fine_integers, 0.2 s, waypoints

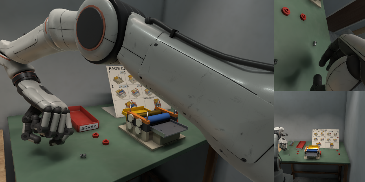R 587 272 48, -26 19 -95, -49 -87 -4, 12, tips 24 42 154, 25 91 157, 9 62 106, -14 57 94, -30 55 84. Base. Camera 56 250 335, 87 -45 -20, -44 -89 8
58667,27215,4815,-28936,7411,4628,1233,2434,4248,15434,2478,9069,15659,906,6151,10563,-1386,5696,9367,-3040,5533,8416,0,0,0

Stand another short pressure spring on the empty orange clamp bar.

61547,26291,4375,-29928,5352,3944,1275,2441,4254,15433,2476,9033,15654,902,6166,10588,-1390,5715,9401,-3009,5534,8420,-2,6,0
